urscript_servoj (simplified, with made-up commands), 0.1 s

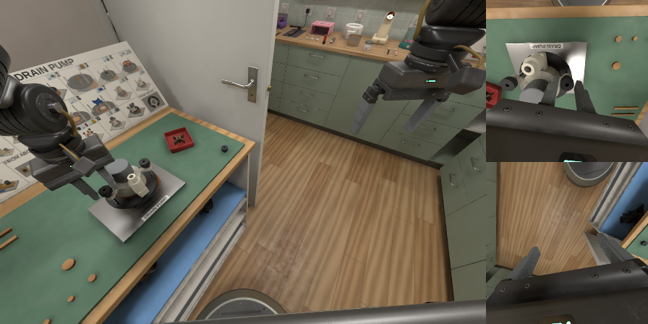R joints -29 140 53 117 -77 42 157, 425 -318 1125, 0 0 -100, 0 100 0, 110. L joints 133 47 -118 136 -74 23 -145, 387 306 1002, 0 0 -100, -64 77 0, 31. Torso joints 666. Camera 129 -5 1360, 67 -4 -74, -6 -100 0
right: servoj([-0.5052, 2.4471, 0.9200, 2.0465, -1.3369, 0.7312, 2.7434])
right: rq_move(0)
left: servoj([2.3196, 0.8284, -2.0539, 2.3696, -1.2872, 0.4085, -2.5354])
left: rq_move(184)
set_torso([0.666])

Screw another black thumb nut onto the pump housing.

right: servoj([-0.5039, 2.4472, 0.9199, 2.0459, -1.3378, 0.7323, 2.7424])
left: servoj([2.3305, 0.8253, -2.0687, 2.3692, -1.2761, 0.4092, -2.0123])
left: rq_move(163)
